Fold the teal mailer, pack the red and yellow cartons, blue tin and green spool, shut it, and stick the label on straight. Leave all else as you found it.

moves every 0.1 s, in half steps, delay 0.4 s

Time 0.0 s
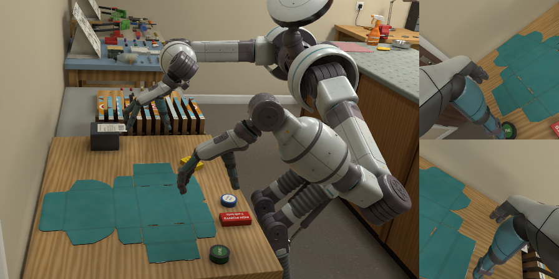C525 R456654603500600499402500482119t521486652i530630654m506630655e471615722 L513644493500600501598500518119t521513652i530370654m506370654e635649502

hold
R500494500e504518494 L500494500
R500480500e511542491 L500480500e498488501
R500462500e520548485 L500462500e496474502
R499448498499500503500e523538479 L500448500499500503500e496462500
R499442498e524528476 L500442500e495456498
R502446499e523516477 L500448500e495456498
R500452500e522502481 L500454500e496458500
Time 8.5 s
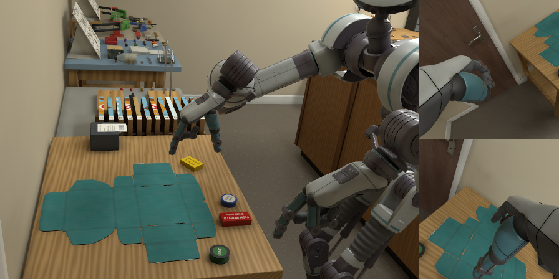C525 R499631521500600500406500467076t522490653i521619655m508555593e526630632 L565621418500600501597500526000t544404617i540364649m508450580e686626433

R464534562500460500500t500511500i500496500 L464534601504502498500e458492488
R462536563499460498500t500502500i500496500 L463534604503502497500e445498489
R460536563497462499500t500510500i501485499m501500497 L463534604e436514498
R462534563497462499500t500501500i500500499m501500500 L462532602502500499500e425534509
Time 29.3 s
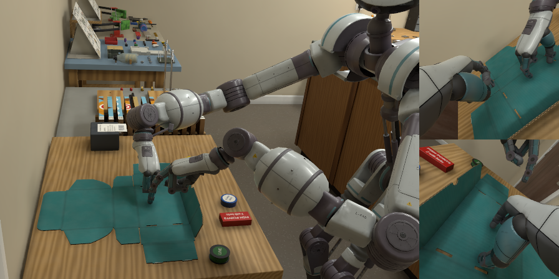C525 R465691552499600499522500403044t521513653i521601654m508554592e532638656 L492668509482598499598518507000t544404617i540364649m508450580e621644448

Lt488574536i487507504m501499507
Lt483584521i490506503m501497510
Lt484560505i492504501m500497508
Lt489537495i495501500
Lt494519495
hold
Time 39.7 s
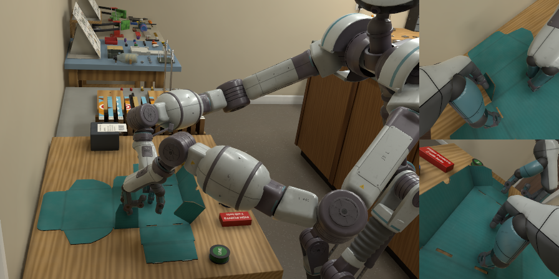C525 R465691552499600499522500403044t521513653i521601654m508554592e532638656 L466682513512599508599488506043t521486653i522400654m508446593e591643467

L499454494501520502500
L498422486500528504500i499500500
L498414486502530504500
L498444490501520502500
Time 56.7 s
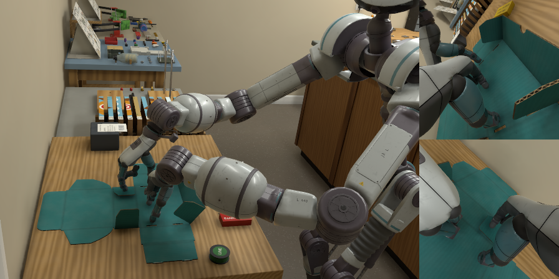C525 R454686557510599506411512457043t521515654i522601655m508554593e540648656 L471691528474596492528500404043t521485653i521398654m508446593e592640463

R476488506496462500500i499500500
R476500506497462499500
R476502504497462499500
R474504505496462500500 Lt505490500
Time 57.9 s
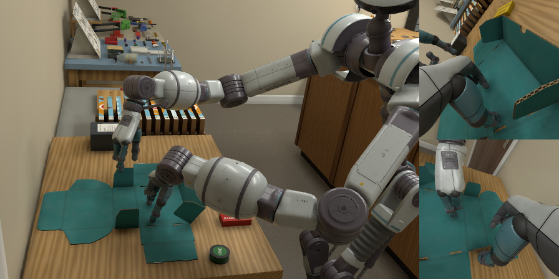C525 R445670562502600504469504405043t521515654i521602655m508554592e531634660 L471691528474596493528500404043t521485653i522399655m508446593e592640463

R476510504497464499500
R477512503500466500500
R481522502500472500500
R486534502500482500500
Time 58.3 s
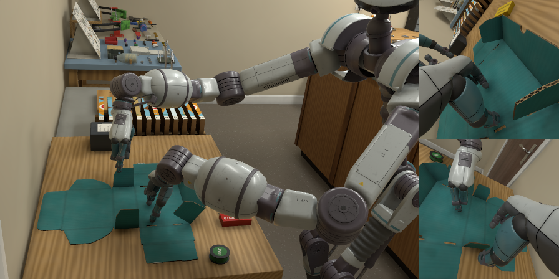C525 R441670563500600502493502400043t521515654i521602655m508554592e527630654 L471691528474596492528500404043t521485653i522398654m508446593e592640463

R490550502500492500500 Li502503501
R492556501
R495548498
R495526498
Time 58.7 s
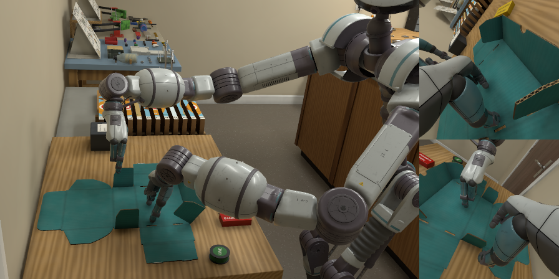C525 R437672564499600500517500401043t521515654i521602655m508554592e523624645 L471691528474596492528500404043t521485653i522398654m508446593e592640463

hold
hold
R496508500
hold
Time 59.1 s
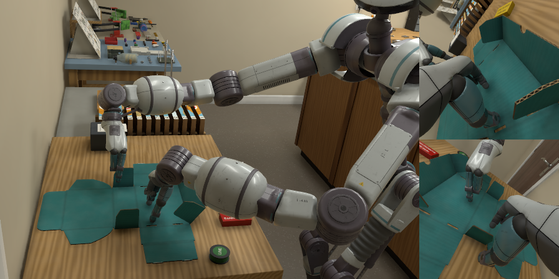C525 R437681564499600500521500402043t521515654i521602655m508554592e524626641 L471691528474596493528500404043t521485653i521399655m508446593e592640463

hold
R495508498
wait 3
Rt500503499i500496500
Rt500504499i500495500
Rt500504500i500495500
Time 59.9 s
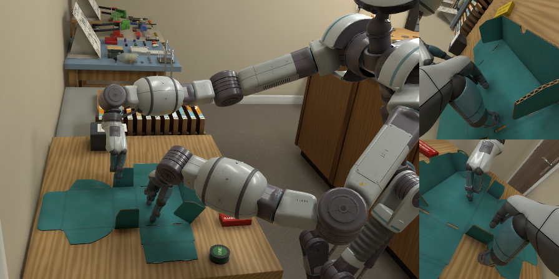C525 R437682564499600500521500402043t521515654i521602655m508554592e524626641 L471691528474596493528500404043t521485653i521399655m508446593e592640463

Rt500504500i500495500 Li501503500
Rt500504500i500495500
Rt500504500i501495500
Rt500504500i500495500 Li502503500
Ri500495500 Lt505489500
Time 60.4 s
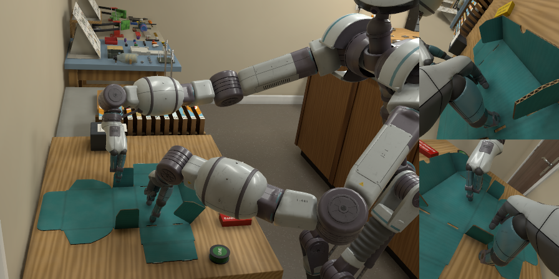C525 R437682564499600500521500402036t521519653i521597655m508554592e524626641 L471691528474596493528500404043t521485653i521399655m508446593e592640463

Rt500504500i500495500
Rt501504500i501495500
Rt501504500i501495500
Rt500504500i500495500
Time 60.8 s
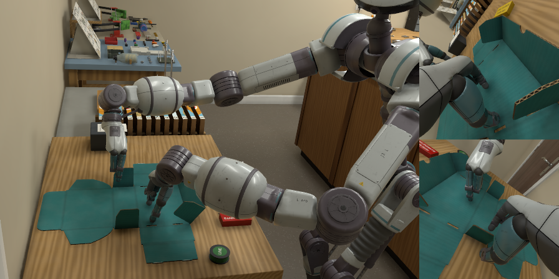C525 R437682564499600500521500402028t521524653i522591655m508554592e524626641 L471691528474596492528500404043t521485653i521399654m508446593e592640463

Rt500504500i500495500
Rt500504500i501495500 Li503503501
Rt500504500i501495500
Rt500504500i501495500
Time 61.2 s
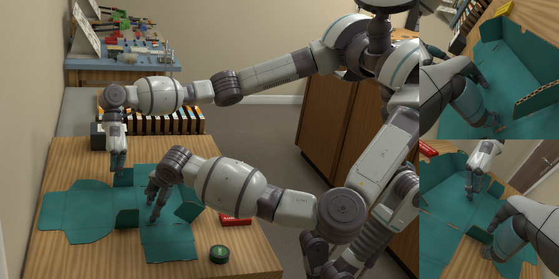C525 R437682564499600500521500402021t522528653i523585655m508554592e524626641 L471691528474596492528500404043t520485653i521399654m508446593e592640463

Rt500504500i500495500
Rt500504500i500495500
Rt499505500i500495500
Rt500505500i501495500
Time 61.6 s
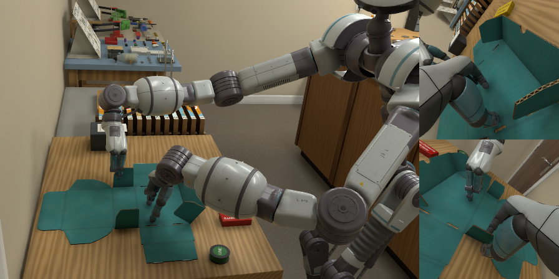C525 R437682564499600500521500402014t522532653i524580655m508554592e524626641 L471691528474596492528500404043t521485653i521399655m508446593e592640463

Rt500505500i501495500 Li502504500
Rt500505500i501495500
Rt500505500i501495500
Rt500505500i500496500 Lt505489500
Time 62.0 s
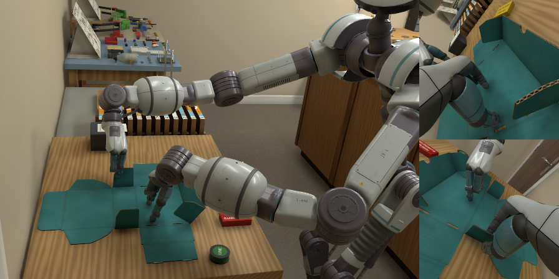C525 R437682564499600500521500402005t521538653i524573655m508554592e524626641 L471691528474596492528500404043t521485653i521399655m508446593e592640463

Rt500505500
Rt500505498i500494498
Rt501515494i503483493m500500497
Rt503525490i505473488m500499496
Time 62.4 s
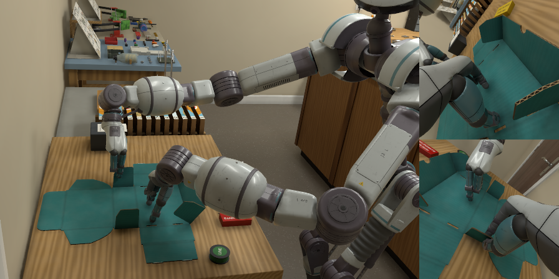C525 R437682564499600500521500402000t522544653i525567655m508554592e524626641 L471691528474596492528500404043t521485653i521399654m508446593e592640463

Rt503528488i506471486m500500496 Li502504501
R494506501m500500496
R503500503i506471486m500500496
R518486507m500500496e504508533
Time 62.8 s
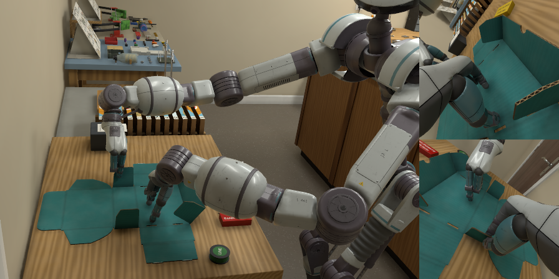C525 R437682564499600500521500402000t522546653i525565655m508554591e524626641 L471691528474596492528500404043t521485653i521399654m508446593e592640463

R533480505501498497500m501500496e509512546
R543480498
R549486496500498500500m500500496 Li502504500
R551492502500500504500
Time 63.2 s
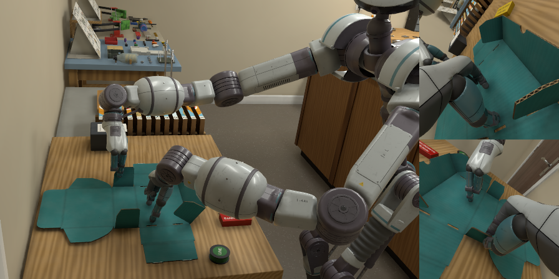C525 R438681564499600500520500402000t522547652i525565655m508554585e524626642 L471691528474596493528500404043t521485653i521399655m508446593e592640463

R554502509498500505500
R556512513497498503500m500502499
R549520511499498498500
R540526506501498488500
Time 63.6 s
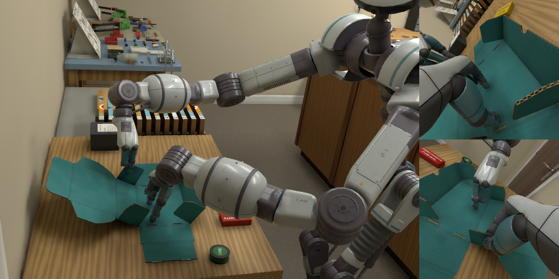C525 R447677565497600500521500402000t521548652i525565655m509554581e527630652 L471691528474596493527500404043t521485653i522399655m508446593e592640463

R530530504505498481500
R523530503506500478500 Li501505500
R513526501505500481500
R505518498503498488500
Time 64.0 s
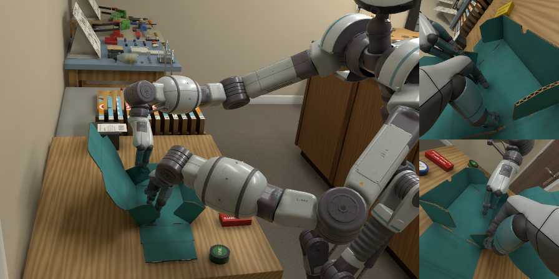C525 R457677568494600499521500402000t520548652i525565655m509556579e533637663 L471691528474596493528500404043t520485653i522398655m508446593e592640463

hold
hold
Lt506489499
R497512497
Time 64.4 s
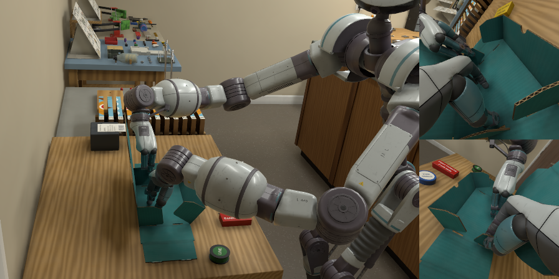C525 R462681569506600501520500402000t520548652i525565655m509556579e534638663 L471691528474596493528500404043t520485653i521398654m508446593e592640463

R497518497t505526490m500500499
R497520497
R497522499
R497522497 Li502506501
R495524498
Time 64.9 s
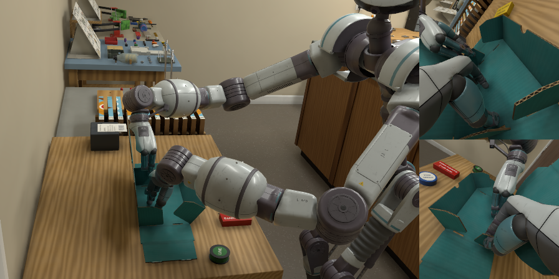C525 R462681569506600501521500402000t521548652i525565655m509556579e533638662 L471691528474596493527500404043t520485653i521398654m508446593e592640463

Lt506490500
R495522498
R493524499 Li502506500
hold
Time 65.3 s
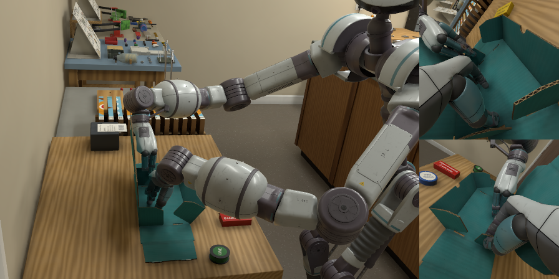C525 R463682568506600501521500402000t521547652i525564655m509556578e534638662 L471691528474596493527500404042t520485653i521398655m508446593e592640463

R492522497 Lt505495500
Lt505497501
Lt504499501i502504500
Lt504501501
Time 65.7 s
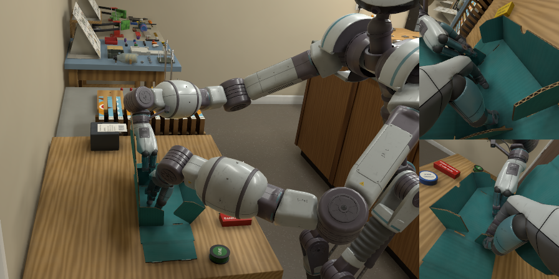C525 R463682569506600501521500402000t522547652i525564655m509556578e534639662 L471691528474596493528500404038t521481653i521399655m508446593e592640463

R492524497 Lt504502501
Lt504503501i502503500
L497544493t503505501
Lt503506501
R492524497 Lt503507501i502502500
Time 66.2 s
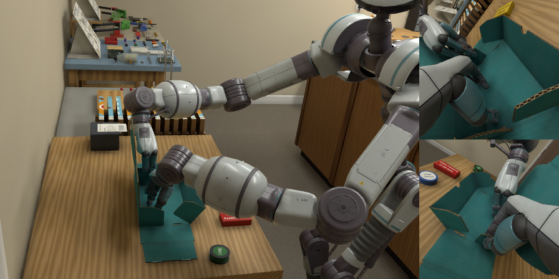C525 R463682569506600501521500402000t522547652i525564655m509556578e534639662 L471691529474596492528500404035t521479653i521400655m508446593e592640463

Lt503508501
R490524498 Lt503509501i502501501
R490524498 Lt503510501i502500501
Lt503510501
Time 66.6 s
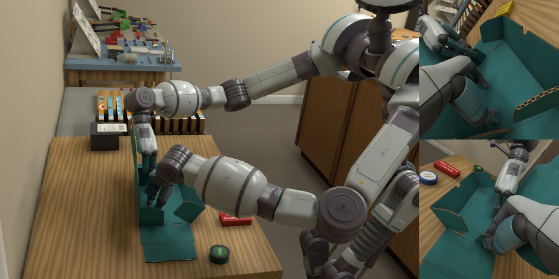C525 R463682569506600501521500402000t522547652i525564655m509556578e534639662 L471691529474596492528500404036t521479653i521401654m508446593e591640464

Lt503511501i503499501
Lt503512500i503498500
R489526496 Lt502513500
Lt502514500i502497500
Lt502515501i502496501
R490524498 L500538489i502497501
L500508491t502518500i502493500
L502472495t503517499i502491500
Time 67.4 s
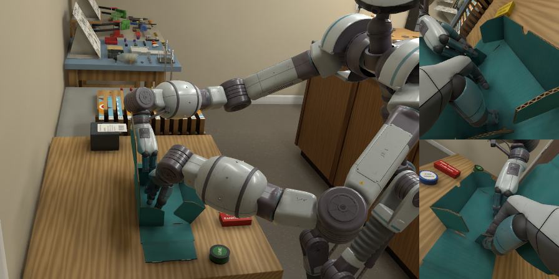C525 R463683569506600501521500402000t522547653i525564655m509556578e534639662 L471691529474596492528500404037t521481653i522402654m508446593e591641464

R492522497 L511440500500498500500t501508499i501492500
Rt503528488 L527424501500492500500t499501500i498498500
L563444503505484498500t499496501i498502500
L586460501509476496500t499492501
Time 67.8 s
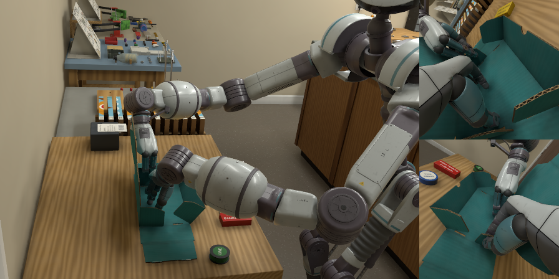C525 R463683569506600501521500402000t522547653i525564655m509556578e534639662 L472691528474596493528500404050t522492654i522398655m508446593e592641463

R501524502 L598472498508472494500t499492500e581498445
L600472499508472494500i500501500
L602478499510472493500t501497500
L605488495510472493500t502498500
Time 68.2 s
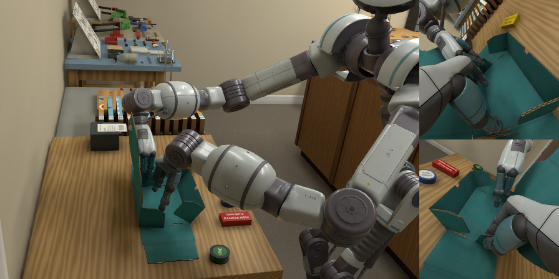C525 R462683568507600501521500402000t521547652i525564655m509556578e534639661 L478678529475596492534501406058t522498653i522393655m508446593e596637457

R502524499 L602506483508476494500
L595528473507480495500
L581548471507484495500t501500500
L559560476505488498500t500501500
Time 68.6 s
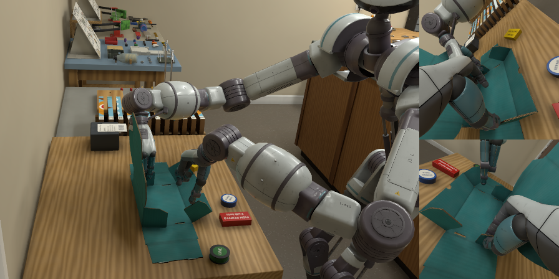C525 R462683568506600501521500402000t521547652i525564655m509556578e534639661 L499671528479598493552505415050t519490653i522394655m508446593e613637446

L519554483504494498500
L482538488
L458516488
R501526502 L448504486
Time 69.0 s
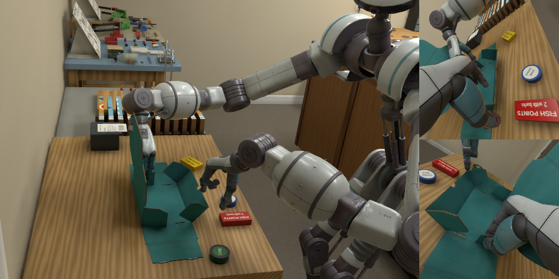C525 R462683568506600501521499402000t521547652i525564655m509556578e534639662 L518673525482598495564508424048t521488653i522394655m508446593e634636438

L443502486i498490500
R504526498 L448506486497498497500i497486500
L474504492i497483500
L506498493498498496500i497479500
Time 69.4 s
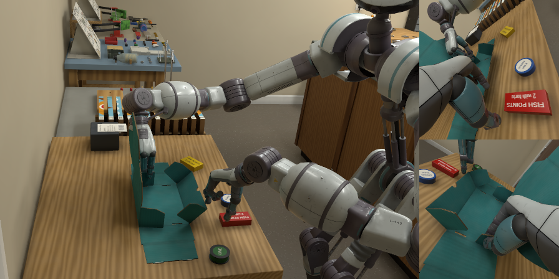C525 R462683568506600500521499402000t521547652i525564655m509556578e534639662 L521681522482598497567509426045t522489653i523401654m508446593e638637438

L534488487502494495500i497478500
L546474475508490492500i499486499
R505524498 L539470459515484489500i501504501
R505522498 L522478446521480484500i502510501
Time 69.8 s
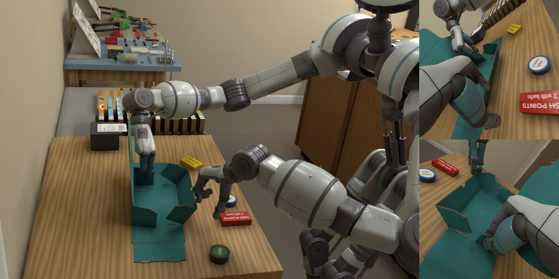C525 R461683569506600501520499402000t521547652i525563655m509556578e534639662 L513678519482598497567509426043t521489653i522406654m508446593e632637439

L511486441527478482500
L508488440527476482500
L504490439526476484500
L499496439526476484500i500501500e530472484
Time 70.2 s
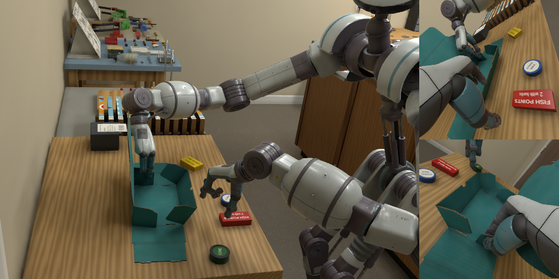C525 R461683569506600501520500402000t521547652i525563655m509556578e534639662 L521673515487599501572510432054t521489653i520385654m508446593e641632434

L493504440528476483500
L488508438527476482500
L484514439525476482500
L480512439526476484500
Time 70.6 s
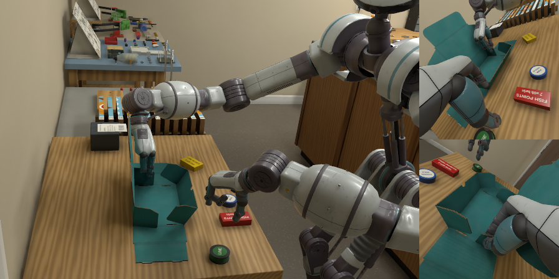C525 R461683568506600501521500402000t521547652i525563655m509556578e534639662 L524670503497598518584512447049t521490653i521394655m508446593e649626430

L480514439526476484500
L481514438525476482500
L480512439525476482500
L479512442526476484500
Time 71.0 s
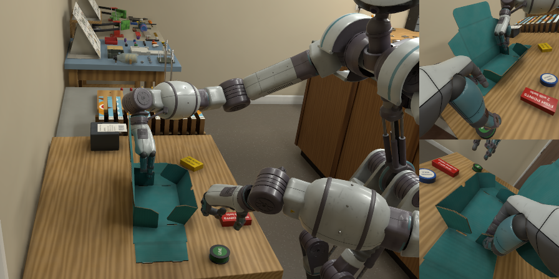C525 R461683568506600501521500402000t521547652i525563655m509556578e534639662 L523670491504593537593510465049t521490653i521395655m508446593e653623428

L479512442524476485500
L480510445522478486500
L487508466515486489500
L494506487
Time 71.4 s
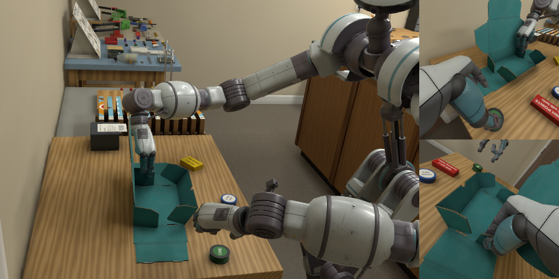C525 R461683568506600501521500402000t521547652i525563655m509556578e534639662 L520672480507583555599503483049t521490653i521395655m508446593e654625429

hold
hold
hold
hold
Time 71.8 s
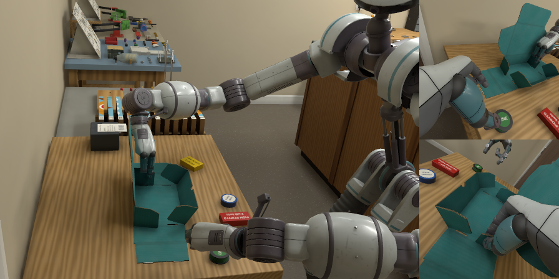C525 R461683568506600501521500402000t521547652i525563655m509556578e534639662 L516673470505572569600495497049t521490653i521395655m508446593e653627430

L495504498
hold
L495504498
hold
hold
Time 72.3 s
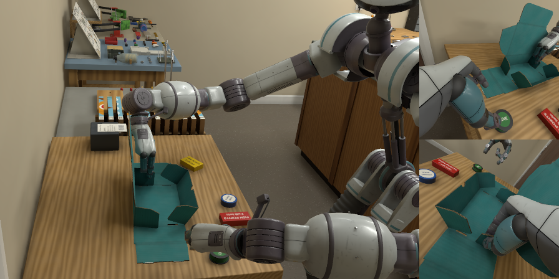C525 R461683568506600501521500402000t521547652i525563655m509556578e534639662 L516673470505572569600495498049t521490653i521395655m508446593e653627430

hold
Li500499500
Lt500505501i501493501m500499512
Lt500513501i504486501m498490535
Lt500518500i507480499m497458555
Lt500518498i507487499m498435546
